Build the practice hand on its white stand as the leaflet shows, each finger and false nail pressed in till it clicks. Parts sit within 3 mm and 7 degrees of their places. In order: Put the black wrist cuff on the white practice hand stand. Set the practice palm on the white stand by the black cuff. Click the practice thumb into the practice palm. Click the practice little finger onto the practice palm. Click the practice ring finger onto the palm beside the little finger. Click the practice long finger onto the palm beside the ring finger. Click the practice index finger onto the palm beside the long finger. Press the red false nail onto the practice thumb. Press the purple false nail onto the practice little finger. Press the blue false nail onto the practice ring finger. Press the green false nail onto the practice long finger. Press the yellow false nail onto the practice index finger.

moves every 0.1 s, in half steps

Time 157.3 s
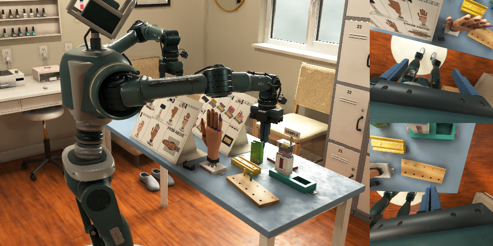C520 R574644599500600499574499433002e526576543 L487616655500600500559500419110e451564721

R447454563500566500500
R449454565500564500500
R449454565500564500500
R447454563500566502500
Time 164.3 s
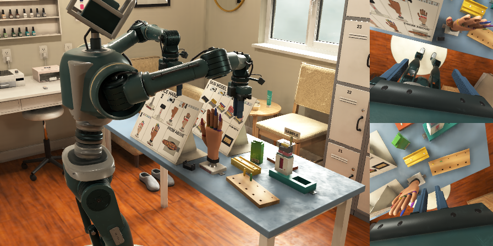C520 R555636631500600499542499409020e525567564 L487615655500600500559500419110e451564721

R535568469500438500500e511540487
R533568471500438500500e510542485
R533568469500438500500e509542489
R535568469500438500500e507540491
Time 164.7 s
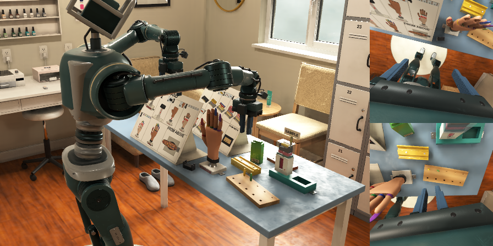C520 R563650625500600499578499437020e528576561 L487616655500600500559500419110e451564721

R533568471500438500500
R529568475500438500500
R525566476500438500500
R518562486500438500500
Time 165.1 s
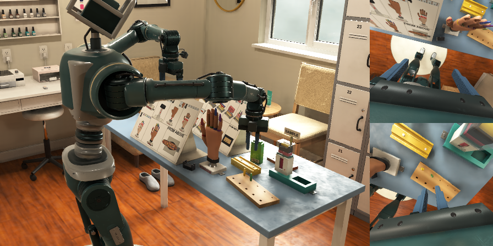C520 R569665619500600498598499479020e529586560 L487616655500600500559500419110e451564721

R509560495500440498500e501532506
R502558500500440498500e499530508
R500556500500442500500e499532510
R500552500502448500500e501530512
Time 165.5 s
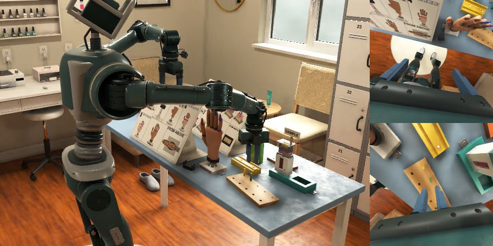C520 R570678619502600499597499522020e529593562 L487616655500600500559500419110e451564721

R500548500502456500500
R500542500500468500500
R500536500500480500500
R500520502500490498500
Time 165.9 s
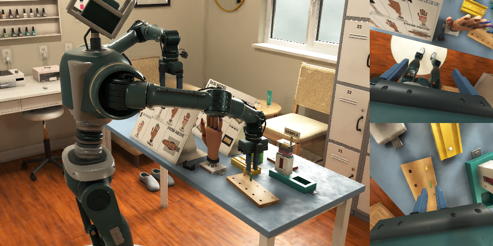C520 R570686619502600500590499543020e528599564 L487616655500600500559500419110e451564721

R500508500
hold
hold
R500506502
R500512504502500502500
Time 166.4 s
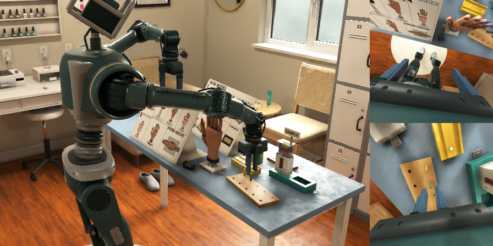C520 R570687619502600499590498543020e528600564 L487615655500600500559500419110e451564721

R500520504
R500526502
R500522500
R500514500
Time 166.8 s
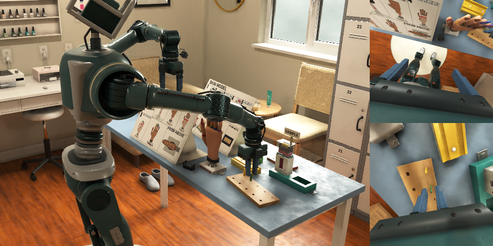C520 R570692619501600500590499543020e527603566 L487616655500600500559500419110e451564721

hold
hold
R500500500500500500480
hold
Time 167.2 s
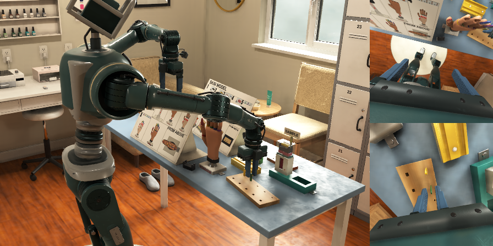C520 R570692619501600500590499543018e527604566 L487615655500600500559500419110e451564721

hold
hold
hold
hold
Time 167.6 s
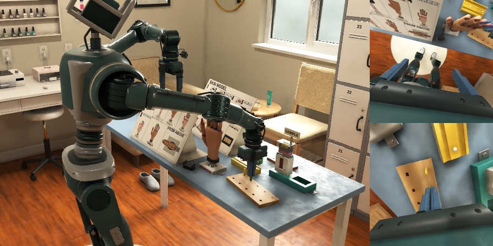C520 R570693619501600500590499543002e527604566 L487615655500600500559500419110e451564721

R500478500500502500500
R500452500500508500500
R502428500500524500500e506450481
R500418498500540500500e508446483
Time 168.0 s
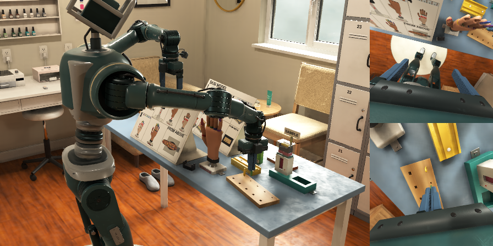C520 R570683619502600500594498535002e528598563 L487615655500600500559500419110e451564721

R500418500500554500500e504448482
R498424500498562500500e503456488
R498426500498564502500e499456492
R500428500500564502500e499458494
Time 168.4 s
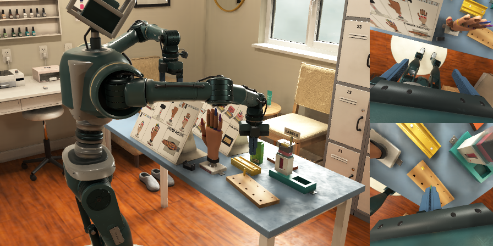C520 R569666619502600499600498492002e529587560 L487616655500600500559500419110e451564721

R498428504500566500500
R491426509500566500500
R476424520500564500500
R467422531498564500500
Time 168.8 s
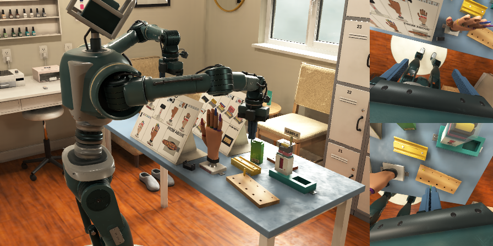C520 R567650621501600500584499447002e528578559 L488615655500600500559500419110e451564721

R458422536498564500500e490448517
R456422538500564500500e488446517
R456422540500566500500e486450519
R458422540500566502500e485456525
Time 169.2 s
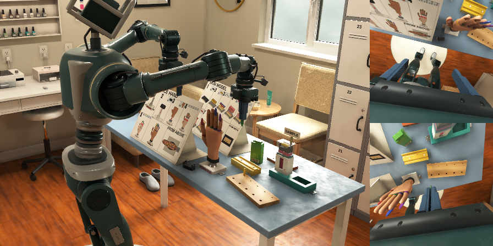C520 R558633630500600499550499413002e525567562 L487615655500600500559500419110e451564721

R458422540500564500500e482454522
R458424538502564500500e482454522
R456438538502566500500e479456524
R456456540500566500500
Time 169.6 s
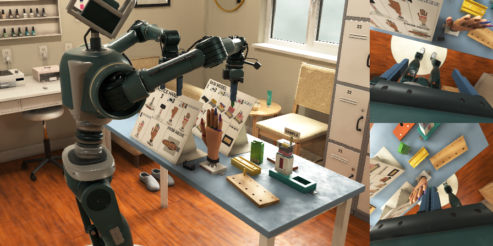C520 R548617638500600500503500400002e521557568 L487615655500600500559500419110e451564721

R458476540500564500500
R458492540500564500500
R458500538500566500500
R458502538502564500500e483480530
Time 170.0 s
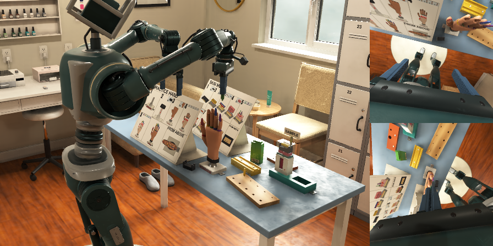C520 R539614647499600500456500410002e518553574 L487616655500600500559500419110e451564721

R458502538502564498500
R458508536500562498500
R469536529500546500500
R482562516500528500500
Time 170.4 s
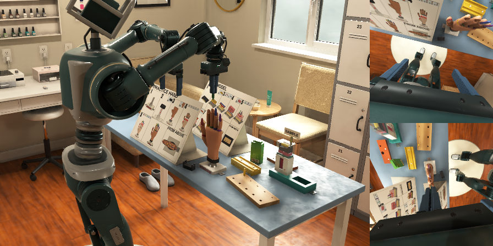C520 R530617654500600501423501436002e515551580 L487615655500600500559500419110e451564721

R493564507
R498546502502504500500e505512507
R500524500
R500508500
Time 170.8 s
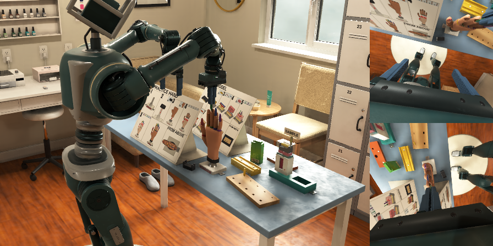C520 R529628655500600502419501441002e516554582 L487615655500600500559500419110e451564721

hold
hold
R504500500498500500500
R506502501
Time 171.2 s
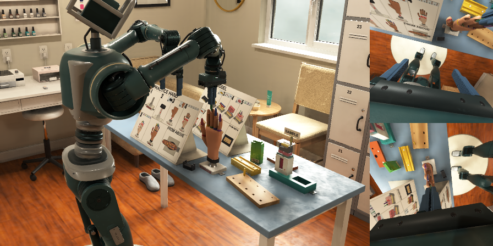C520 R530628655500600501419501441002e516554582 L487615655500600500559500419110e451564721

R506506501
R502506498500500498500
R500506498
R500506500
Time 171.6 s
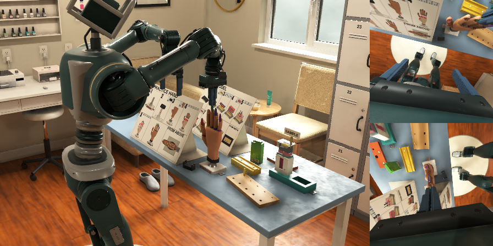C520 R530629655501600501419501441002e516554583 L487615655500600500559500419110e451564721

R502508500
R502510500
R500506500
hold
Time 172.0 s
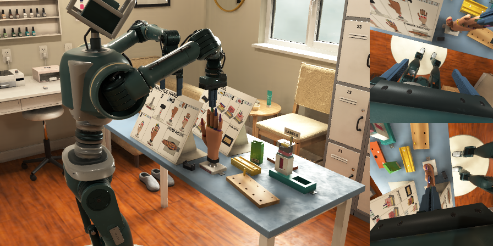C520 R530631655501600501419501441002e517555583 L487616655500600500559500419110e451564721

hold
R500506500
R500512500
R500518500
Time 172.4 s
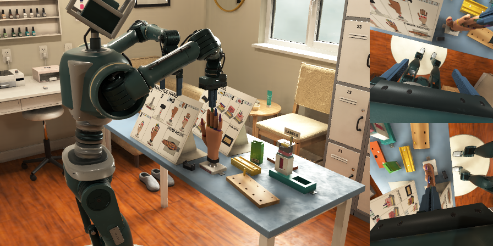C520 R530631655501600502419502441002e517555583 L487615654500600500559500419110e451564721

R500522498
R500524498
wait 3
R502514498
R502506496
